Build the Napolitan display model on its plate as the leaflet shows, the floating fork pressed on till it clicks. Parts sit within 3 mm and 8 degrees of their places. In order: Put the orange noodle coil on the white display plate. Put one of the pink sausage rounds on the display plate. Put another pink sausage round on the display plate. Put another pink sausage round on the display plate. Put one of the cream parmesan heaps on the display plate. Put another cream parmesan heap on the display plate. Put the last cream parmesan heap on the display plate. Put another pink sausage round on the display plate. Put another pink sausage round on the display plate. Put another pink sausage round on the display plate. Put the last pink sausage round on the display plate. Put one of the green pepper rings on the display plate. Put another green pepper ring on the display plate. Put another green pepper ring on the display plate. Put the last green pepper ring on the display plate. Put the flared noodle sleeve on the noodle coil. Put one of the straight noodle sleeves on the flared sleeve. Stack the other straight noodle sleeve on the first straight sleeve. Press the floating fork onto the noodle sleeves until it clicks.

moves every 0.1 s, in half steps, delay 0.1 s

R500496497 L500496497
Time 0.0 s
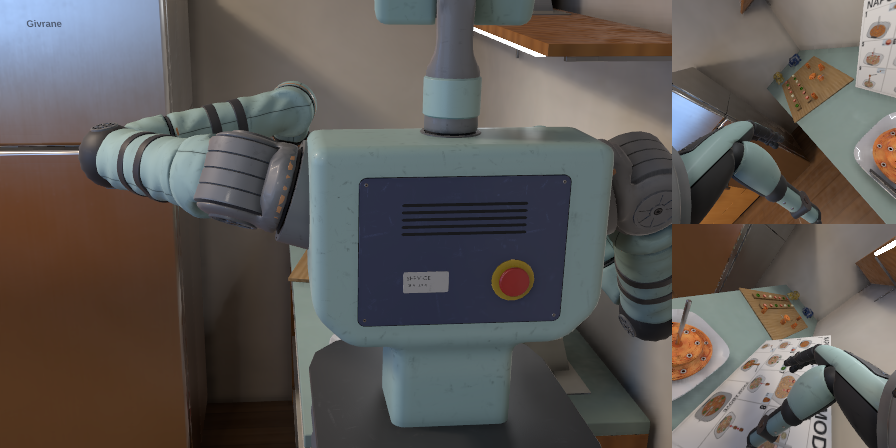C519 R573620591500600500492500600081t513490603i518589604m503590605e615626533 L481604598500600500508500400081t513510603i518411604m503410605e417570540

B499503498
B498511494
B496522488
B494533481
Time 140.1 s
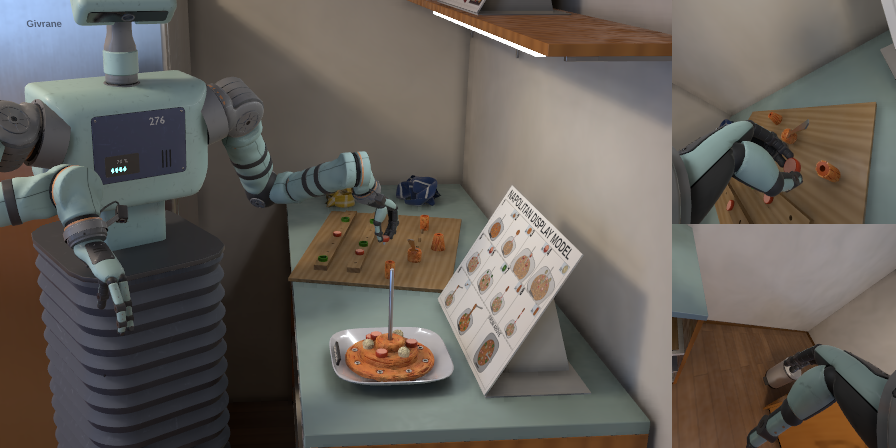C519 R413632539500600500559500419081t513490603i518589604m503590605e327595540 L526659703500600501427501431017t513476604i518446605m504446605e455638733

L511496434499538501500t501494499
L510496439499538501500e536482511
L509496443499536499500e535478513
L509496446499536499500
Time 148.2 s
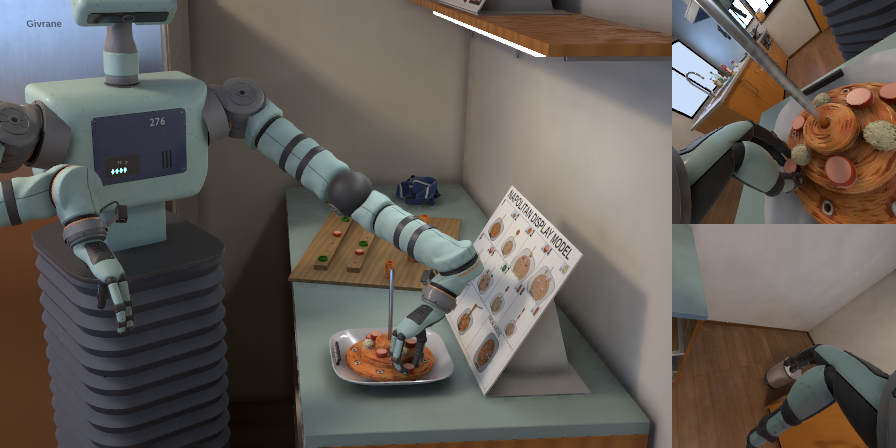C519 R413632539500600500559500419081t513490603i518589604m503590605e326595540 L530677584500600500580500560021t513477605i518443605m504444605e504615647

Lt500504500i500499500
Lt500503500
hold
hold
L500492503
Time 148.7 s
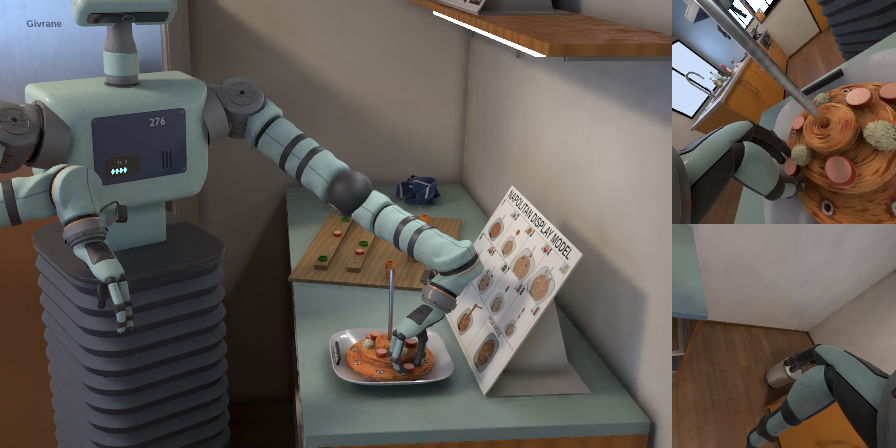C519 R413632539500600500559500419081t513490603i518589604m503590605e326595540 L530677584500600500580500560029t513482605i518441605m504441605e504616647

L502478504t501500500
L503462508t500499500
L522446523m500499500
L543436539
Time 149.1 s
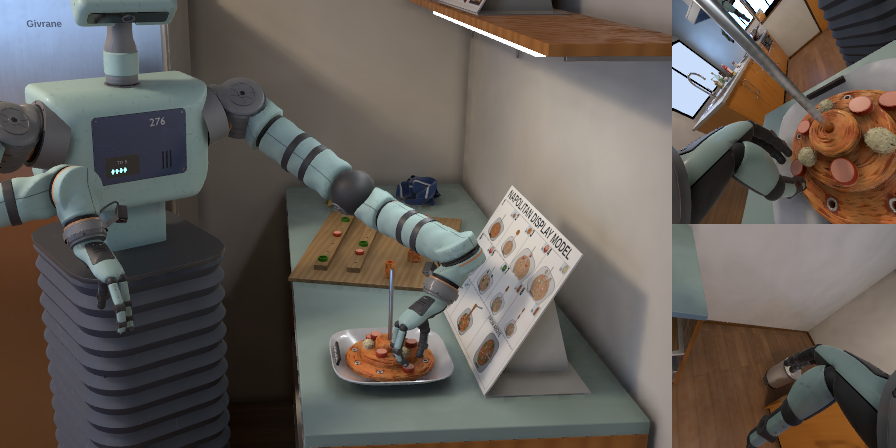C519 R413632539500600500559500419081t513490603i518589604m503590605e326595540 L532671585500600500580500560029t513482605i518441605m504441605e505615650

L545438560500498503500t499499500
L539448579501494501500
L520466597500492500500
L499482608499488501500i500499500
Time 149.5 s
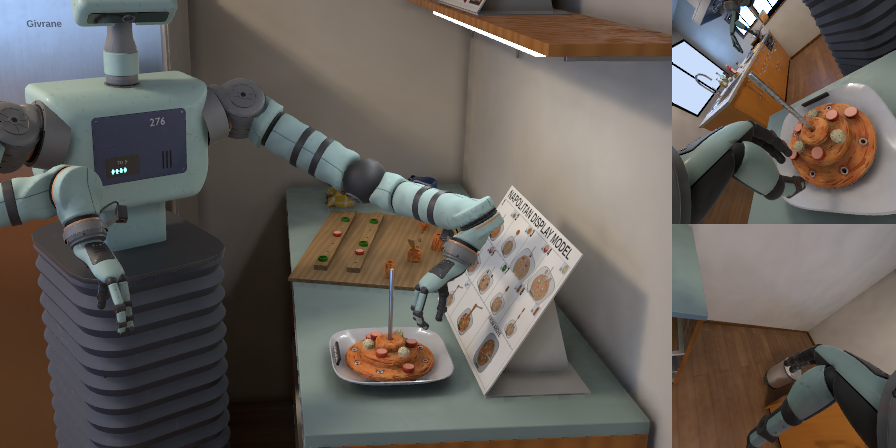C519 R413632539500600500559500419081t513490603i518589604m503590605e326595540 L541659599500600500578500562028t513481605i518441605m504440605e511612661

L482492611499486501500
L473498609501486501500
L469502607501486501500
L469506607500486503500
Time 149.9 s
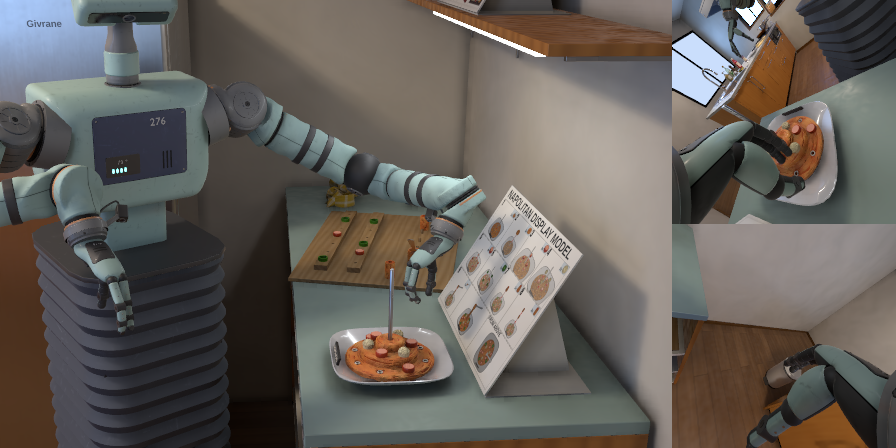C519 R413632539500600500559500419081t513490603i518589604m503590605e326595540 L537658626501600500570500571029t512481605i518440605m504440605e510617697

L468506606500486503500
L468506606500486503500
L469506607500486503500
L469504607501486501500
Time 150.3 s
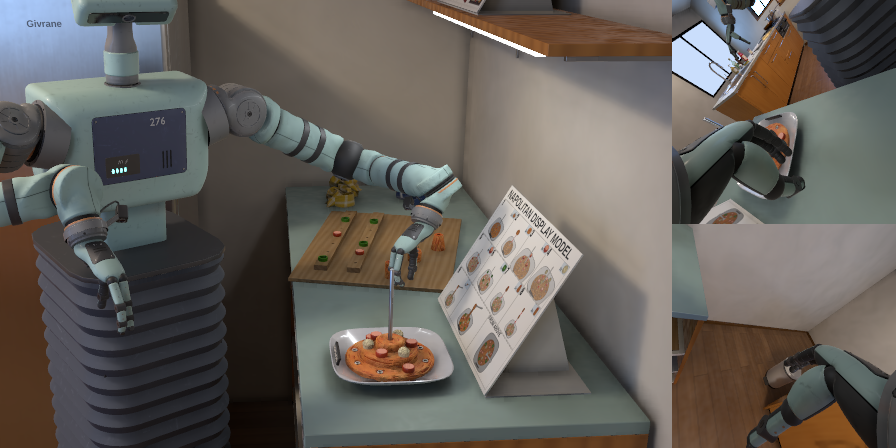C519 R413632539500600500559500419081t513490603i518589604m503590605e326595540 L532659647500600499563500577029t512481605i518440605m504440605e503616716

L468504606501486501500e437490583
L468506606500486503500
L468506609501486501500
L469506607501486501500
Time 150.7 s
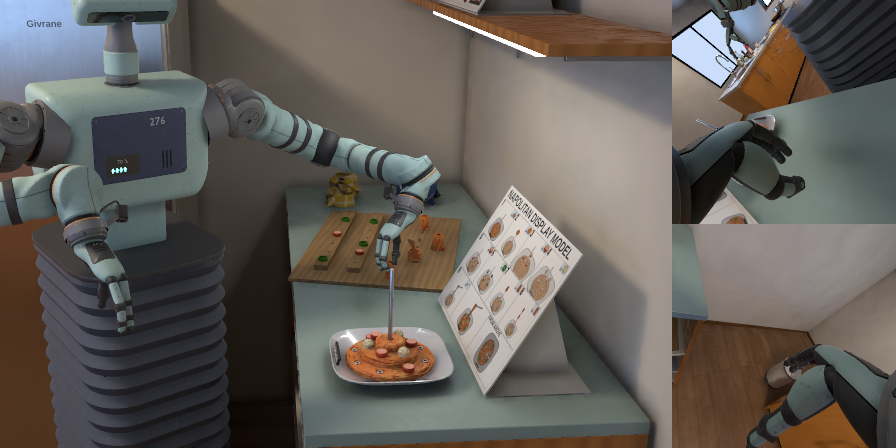C519 R413632539500600500559500419081t513490603i518589604m503590605e326595540 L525661670500600499554501584029t512481605i518440605m504440605e489613735

L468506606501486501500
L468506609501486501500t500501500m500499500
L469504607500486500500e420492540
L469504607500484500500
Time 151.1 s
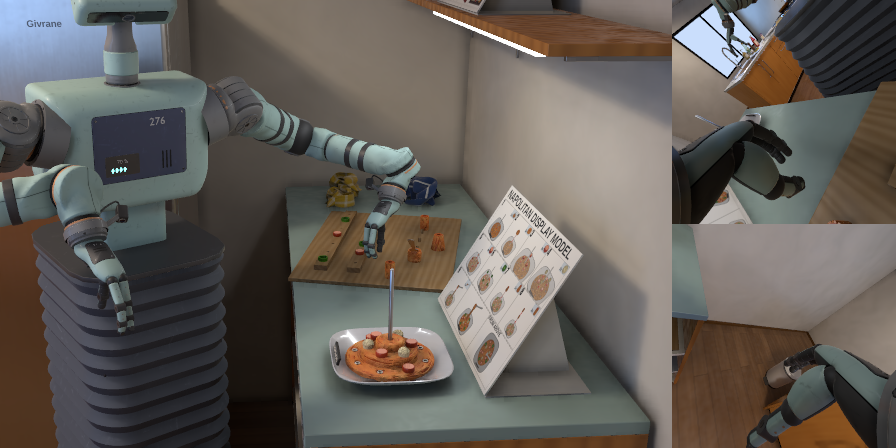C519 R413632539500600500559500419081t513490603i518589604m503590605e326595540 L518662697500600499544501590029t512482605i518440605m504440605e468609750

L468504609503484500500
L466506608503486500500
L469506607501486501500
L469504607501484501500i500499500
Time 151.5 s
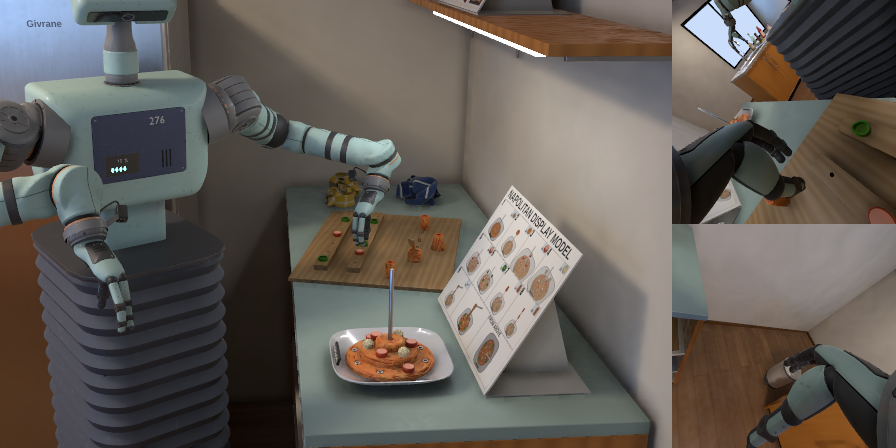C519 R413632539500600500559500419081t513490603i518589604m503590605e327595540 L512663718500600499535501594030t512482605i518440605m504439605e456607755

L469504607500484500500e449502505
L469504607501486499500e456516498
L468506606503486500500e466508499
L468506606501486501500e479510497
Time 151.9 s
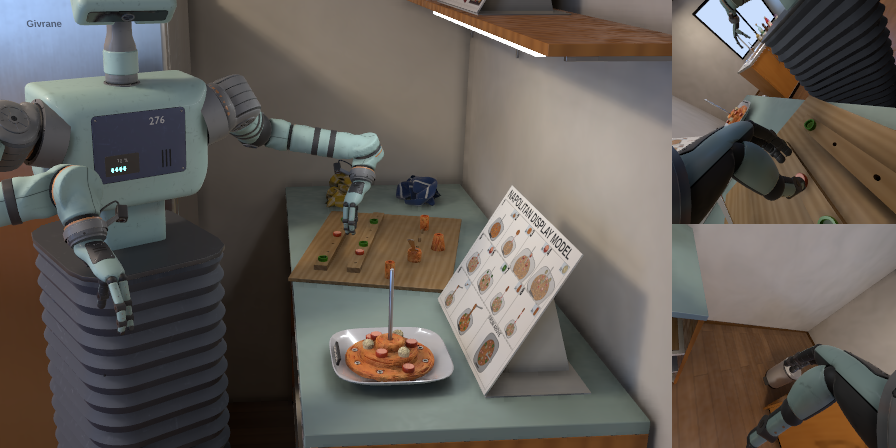C519 R413632539500600500559500419081t513490603i518589604m503590605e326595540 L506665741501600499524501597030t512482605i518439605m504439605e445607757

L470508603501486501500e487506496
L471510596503486500500e497500500
L474512582503488500500
L479514565503492500500
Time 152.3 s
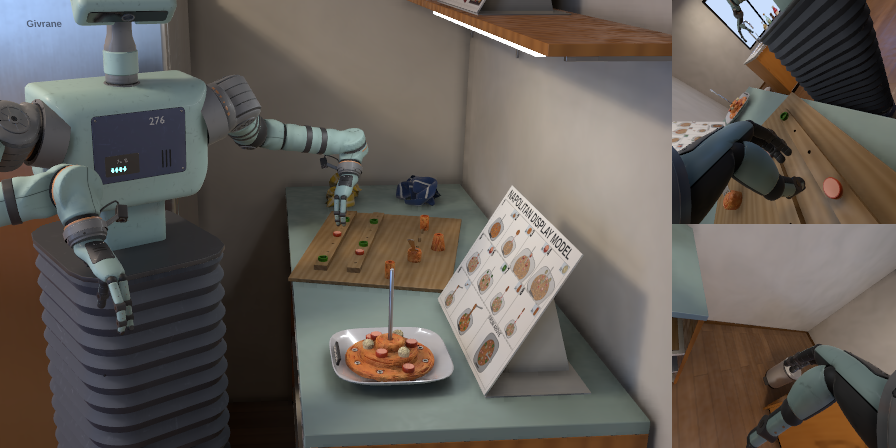C519 R413632540500600500559500419081t513490603i518589604m503590605e327595540 L499667765500600499513501599030t512482605i518439605m504439605e443607756

L486516542501494501500
L492514523501496501500
L496508510
hold
